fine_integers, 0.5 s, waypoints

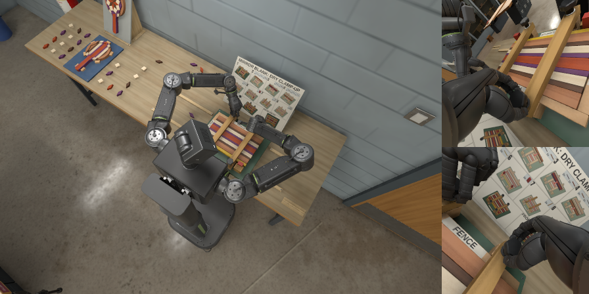R 504 -81 106, 0 1 -100, 99 11 0, 29, tips 12 18 104, 20 59 105, 5 60 105, -8 36 47, -19 35 43. L 507 69 106, 0 0 -100, 49 87 0, 29, tips 14 -19 104, 21 -60 106, 5 -60 105, -8 -35 47, -18 -35 43. Base. Camera -157 -294 1355, 33 22 -92, 56 -83 0
50409,-8051,10562,-20889,-23387,-32,2917,1232,1772,10448,2022,5892,10527,517,6006,10518,-816,3599,4698,-1853,3502,4273,50692,6894,10566,7995,30381,24,2893,1409,-1876,10434,2076,-6016,10563,511,-6042,10520,-837,-3548,4714,-1797,-3461,4294,0,0,0

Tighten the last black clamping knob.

50428,-8136,10664,-8504,-30203,48,3788,1237,1428,10415,2006,6518,10551,474,6597,10539,-819,3572,4796,-1771,3386,4331,50692,6894,10566,-6219,30776,133,3849,1524,-1389,10445,2066,-6643,10573,514,-6609,10528,-880,-3493,4765,-1739,-3381,4355,53,2,5
